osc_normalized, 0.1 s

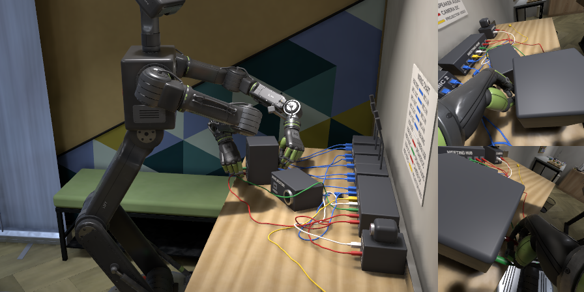R 337 -10 29, 32 -1 -95, 2 -100 2, 0, tips 17 36 106, 19 55 108, 7 45 63, -11 43 56, -22 42 51. L 486 4 70, -40 -13 -91, -28 96 -1, 3, tips 15 -38 124, 23 -56 126, 6 -56 126, -10 -40 66, -22 -39 60. Base. Camera 169 -1741 794, 4 94 -35, 100 -5 0

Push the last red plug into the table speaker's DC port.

[0.004, 0.000, 0.000, 0.000, 0.000, 0.000, 1.00, 0.000, 0.000, 0.000, 0.000, 0.000, 0.000, 0.000, 0.000, 0.000, 0.000, 0.000, 0.000, 0.000, 0.000, 0.000, 0.000, 0.000, 0.000, 0.000, 0.000, 0.000, 0.94, 0.000, 0.000, 0.000, 0.000, 0.000, 0.000, 0.000, 0.000, 0.000, 0.000, 0.000, 0.000, 0.000, 0.000, 0.000, 0.000, 0.000, 0.000]
